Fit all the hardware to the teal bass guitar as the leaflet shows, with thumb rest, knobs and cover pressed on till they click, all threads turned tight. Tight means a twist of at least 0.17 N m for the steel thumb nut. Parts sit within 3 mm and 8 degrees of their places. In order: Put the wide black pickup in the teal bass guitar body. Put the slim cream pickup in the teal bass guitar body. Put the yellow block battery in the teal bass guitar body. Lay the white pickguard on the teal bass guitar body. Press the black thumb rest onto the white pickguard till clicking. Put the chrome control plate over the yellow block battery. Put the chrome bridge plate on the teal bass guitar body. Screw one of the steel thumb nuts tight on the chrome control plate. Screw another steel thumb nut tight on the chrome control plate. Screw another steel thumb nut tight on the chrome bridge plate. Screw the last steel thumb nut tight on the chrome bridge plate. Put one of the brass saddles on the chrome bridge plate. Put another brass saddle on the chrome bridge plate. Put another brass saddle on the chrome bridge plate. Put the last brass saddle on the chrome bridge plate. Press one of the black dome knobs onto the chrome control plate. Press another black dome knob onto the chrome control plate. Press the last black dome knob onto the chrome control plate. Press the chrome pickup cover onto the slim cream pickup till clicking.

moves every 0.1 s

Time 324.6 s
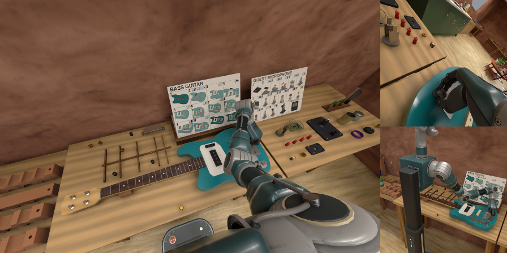C553 R590672357500600500572500430023t515526624i523564624m506564625r490543556l478541551e545619297 E483553

R498499498501444500500
R499499499501442500500
R499500499501442500500t499501499
R499499500501442500500e535515448
R499499499501442500500
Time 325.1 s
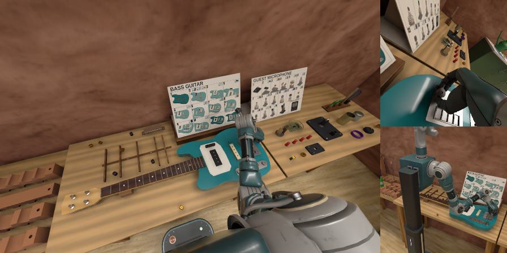C553 R590672358500600499596500529023t514527624i523565624m506564625r490543556l478541551e554632270 E483553

R500499499501442500500m500502500r500499501l500499501
R499499500501442501500r500499502l501498502e556488462
R499499500502442501500t500500501i500501501
R500499500502444501500r500499502l500500502
R499498499502447501500l500500501
